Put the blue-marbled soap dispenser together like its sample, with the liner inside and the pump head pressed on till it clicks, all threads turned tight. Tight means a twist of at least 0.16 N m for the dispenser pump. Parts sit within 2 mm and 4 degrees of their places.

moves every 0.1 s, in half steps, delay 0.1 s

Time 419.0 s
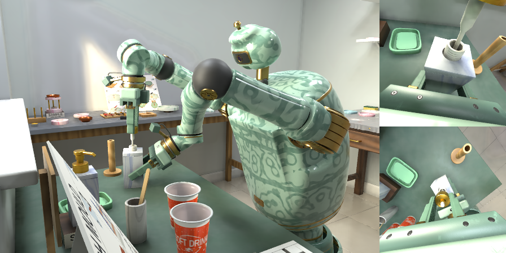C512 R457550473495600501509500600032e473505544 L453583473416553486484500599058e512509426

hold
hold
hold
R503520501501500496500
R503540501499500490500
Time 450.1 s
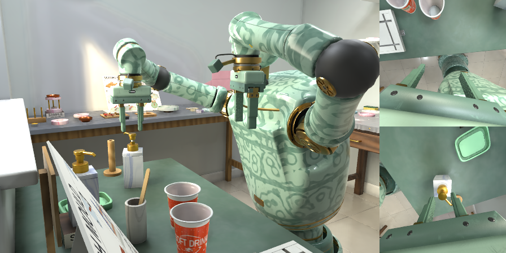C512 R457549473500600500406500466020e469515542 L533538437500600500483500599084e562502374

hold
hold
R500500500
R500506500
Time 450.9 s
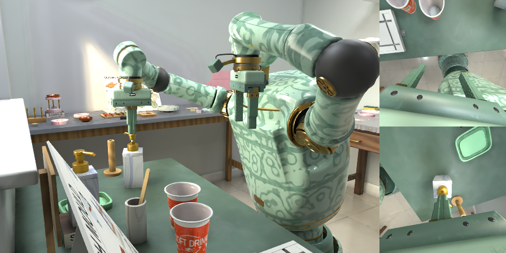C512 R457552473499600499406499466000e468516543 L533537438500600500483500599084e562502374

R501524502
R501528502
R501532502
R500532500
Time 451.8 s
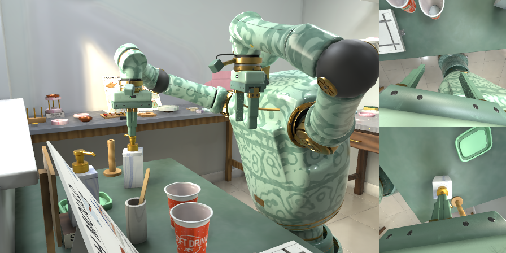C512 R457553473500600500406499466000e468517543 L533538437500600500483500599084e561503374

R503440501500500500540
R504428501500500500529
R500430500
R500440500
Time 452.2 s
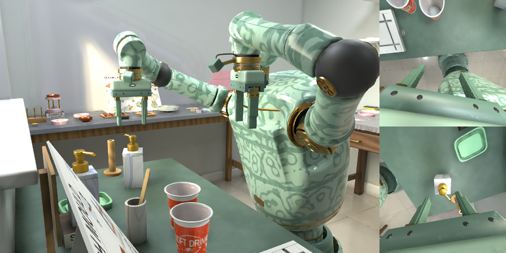C512 R457539473500600500406500466066e472507541 L533538438500600500483500599084e562502374

R502452499
R501472502
hold
hold
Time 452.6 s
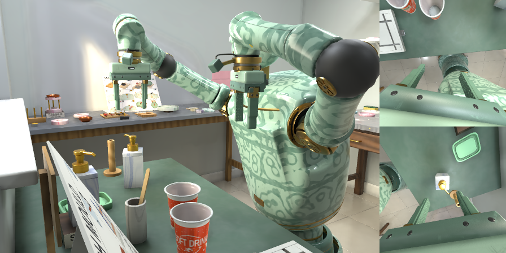C512 R457533473500600500406500466066e475503539 L533538437500600500483500599084e562502374

hold
hold
hold
hold
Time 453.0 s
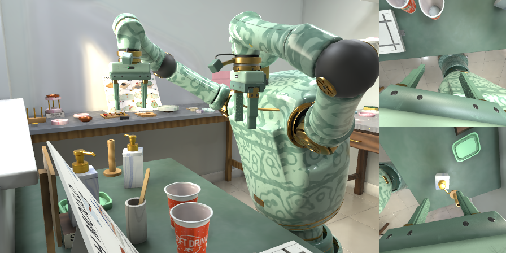C512 R457533473500600500406500466066e475503539 L533538438500600500483500599084e562502374

hold
hold
hold
hold
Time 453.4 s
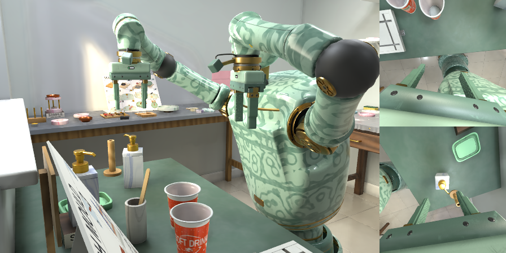C512 R457533473500600500406500466066e475503539 L533538437500600500483500599084e562502374

done
